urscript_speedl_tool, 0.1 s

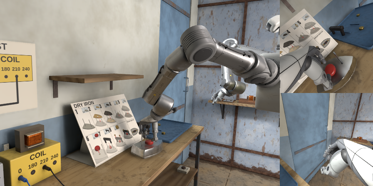R 543 248 1507, -48 79 38, 27 -28 92, 32, tips 15 27 134, 26 75 135, 7 75 136, -11 43 71. L 56 379 1039, 1 100 1, 68 0 -74, 25, tips 15 -22 122, 17 -78 124, 7 -47 80, -11 -43 71. Base. Camera 448, 0 13 99, 100 -3 0

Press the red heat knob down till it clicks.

speedl(in_tool([0.000, 0.000, 0.000, 0.00, 0.00, 0.00]), a=5) # right
rq_move(176) # right
set_thumb([0.000, 0.000, 0.000]) # right
set_index([0.000, 0.000, 0.000]) # right
set_middle([0.000, 0.000, 0.000]) # right
set_ring([0.000, 0.000, 0.000]) # right
speedl(in_tool([0.000, 0.000, 0.000, 0.00, 0.00, 0.00]), a=5) # left
rq_move(227) # left
set_thumb([0.003, -0.026, 0.000]) # left
set_index([0.004, 0.034, 0.000]) # left
set_middle([0.000, 0.000, 0.000]) # left
set_ring([0.000, 0.000, 0.000]) # left
set_base([0.000, 0.000, 0.00])
